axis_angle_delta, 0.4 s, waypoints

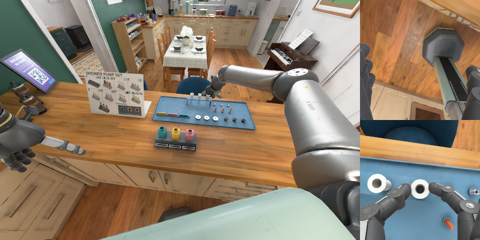R 802 -382 1046, 57 -11 -81, -16 -99 3, 21, tips 0 -20 145, 23 90 139, 0 19 146, -23 91 138. L 376 330 1239, 0 0 -100, 0 -100 0, 126, tips 0 76 145, 23 -74 147, 0 -74 147, -23 -74 147. Base. Camera 132 -17 1589, 65 -14 -75, -22 -98 0

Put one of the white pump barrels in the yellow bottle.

right position: 0.0 0.0 1.0; gripper: 0.6; thumb: 0.0 0.5 -0.2; index: 0.0 -0.2 0.1; middle: 0.0 -0.8 -0.2; ring: 0.0 0.2 -0.2
left position: 0.0 0.0 0.0
base: 0.0 0.0 0.0
